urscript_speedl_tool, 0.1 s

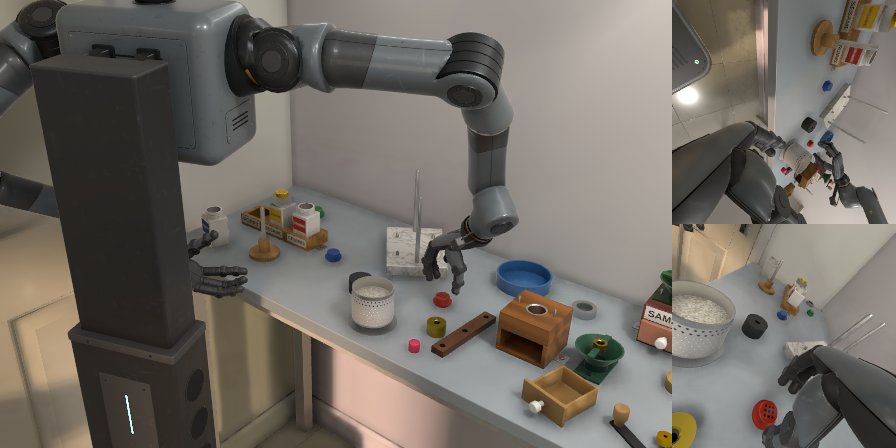R 223 760 1263, 0 100 0, -56 0 83, 52, tips 17 12 124, 27 81 125, 6 81 125, -13 40 67. L -215 675 1211, 93 -35 -12, -37 -90 -24, 96, tips 17 13 122, 29 -106 123, 6 -107 125, -18 -107 121. Base. Camera 818, 0 45 90, 100 0 0

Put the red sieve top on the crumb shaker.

speedl(in_tool([-0.002, -0.002, 0.061, 0.00, 0.00, 0.00]), a=5) # right
rq_move(133) # right
set_thumb([-0.004, 0.049, 0.000]) # right
set_index([0.003, -0.048, 0.000]) # right
set_middle([0.000, -0.048, 0.000]) # right
set_ring([0.000, 0.000, 0.000]) # right
speedl(in_tool([0.000, 0.000, 0.000, 0.00, 0.00, 0.00]), a=5) # left
rq_move(0) # left
set_thumb([0.000, 0.000, 0.000]) # left
set_index([0.000, 0.000, 0.000]) # left
set_middle([0.000, 0.000, 0.000]) # left
set_ring([0.000, 0.000, 0.000]) # left
set_base([0.000, 0.000, 0.00])
